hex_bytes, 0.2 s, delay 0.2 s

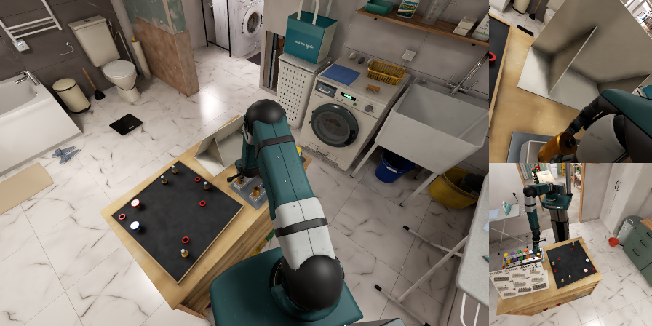R -19 895 622, 0 100 0, -24 0 97, 16, tips 15 25 124, 16 67 126, 7 44 63. Base. Head -18 52. Camera 1001, 0 79 62, 100 0 0

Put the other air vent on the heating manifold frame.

7FF800808800800800FF28017858337EF87683280080080E800800800800800
